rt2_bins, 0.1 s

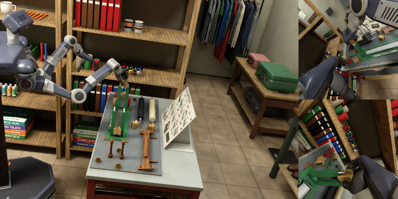R 720 -69 234, 47 -6 -88, 29 95 9, 26, tips 14 26 124, 21 67 125, 4 66 125, -13 65 121, -28 64 110. L 484 15 300, 0 0 -100, -100 0 0, 96, tips 15 12 123, 21 -106 124, 4 -106 125, -13 -107 122, -28 -104 102. Base. Camera 11 -1828 1114, 42 78 -46, 90 -40 14

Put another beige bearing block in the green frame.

0 129 127 127 129 127 129 226 128 128 128 128 128 128 128 128 128 128 128 128 128 128 128 128 128 128 128 128 128 0 128 128 128 128 128 128 128 128 128 128 128 128 128 128 128 128 128 128
